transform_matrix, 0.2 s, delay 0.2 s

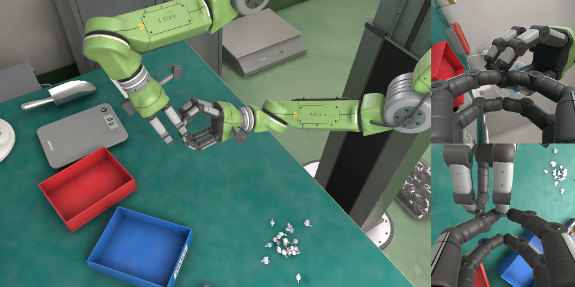R 541 -89 190, -32 28 -91, 6 96 28, 7, tips 18 -10 147, 18 12 147, -18 6 146, -18 -6 146. L 523 -107 185, 96 -20 18, -23 -26 94, 5, tips 18 11 131, 18 -10 131, -18 -6 130, -18 7 130. Camera 751 452 834, -33 -56 -76, -86 50 0
right matrix: -0.947 0.058 -0.317 0.541 -0.036 0.959 0.281 -0.089 0.320 0.278 -0.906 0.190; gripper: 0.007; thumb: 0.018 -0.010 0.147; index: 0.018 0.012 0.147; middle: -0.018 0.006 0.146; ring: -0.018 -0.006 0.146
left matrix: 0.139 -0.227 0.964 0.523 0.947 -0.255 -0.197 -0.107 0.290 0.940 0.179 0.185; gripper: 0.005; thumb: 0.018 0.011 0.131; index: 0.018 -0.010 0.131; middle: -0.018 -0.006 0.130; ring: -0.018 0.007 0.130

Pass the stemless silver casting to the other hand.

right matrix: -0.947 0.058 -0.317 0.541 -0.036 0.959 0.282 -0.089 0.320 0.278 -0.906 0.189; gripper: 0.000; thumb: 0.018 -0.004 0.144; index: 0.018 0.003 0.143; middle: -0.018 -0.001 0.143; ring: -0.018 0.001 0.143
left matrix: 0.140 -0.227 0.964 0.523 0.947 -0.255 -0.197 -0.107 0.291 0.940 0.179 0.184; gripper: 0.006; thumb: 0.018 0.012 0.131; index: 0.018 -0.011 0.131; middle: -0.018 -0.007 0.130; ring: -0.018 0.008 0.130
